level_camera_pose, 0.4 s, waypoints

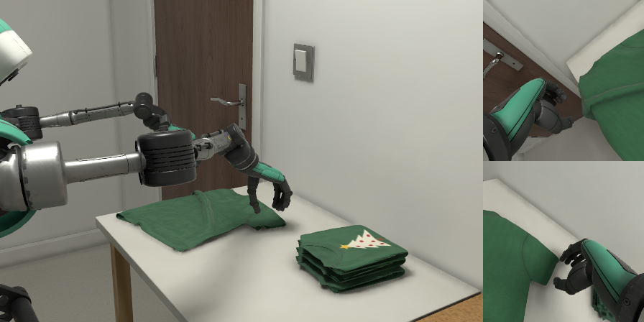R 67 531 1296, 5 100 1, 89 -5 46, 38, tips 15 20 124, 21 73 126, 4 73 126, -13 74 122, -27 76 109. L -158 510 1555, 6 100 4, -86 7 -50, 38, tips 15 -20 124, 21 -74 125, 4 -74 125, -13 -74 121, -28 -76 109. Base. Camera 593, 0 30 95, 100 -1 0
R517633574505600501589495546038t500500500i500500500m500500500r500500500l500500500 L460627639506600504414507450038t500500500i500500500m500500500r500500500l500500500 B500500500

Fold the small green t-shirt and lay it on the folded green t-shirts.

R517642576505600499593496537038t500499500m500499500r500499500 L451618630506600502409506458038m500499500
